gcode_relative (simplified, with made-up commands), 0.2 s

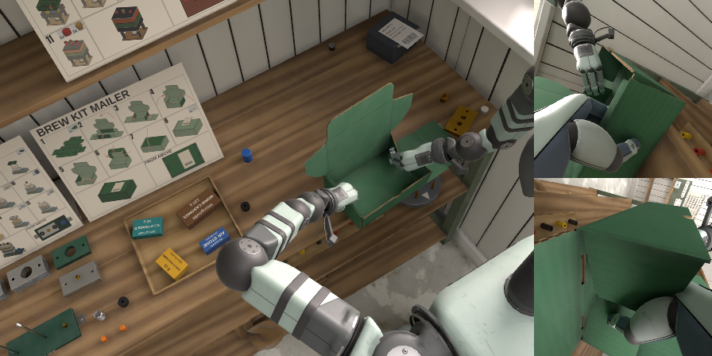R 533 -169 887, 81 6 -59, -7 100 1, 0, tips 14 37 102, 17 46 105, 3 45 105, -11 42 103. L 484 32 891, 21 -12 -97, -5 99 -13, 4, tips 13 -33 102, 16 -49 104, 4 -50 103, -11 -50 103. Base. Camera 4 366 2030, 50 -15 -85, -48 -87 -13

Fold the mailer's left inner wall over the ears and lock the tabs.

T2 G91 G1 X-0.4 Y0.7 Z0.8 A-3.3 B-0.3 C-0.5 S0.0
T2 M100 (index) 0.7 0.9 0.6
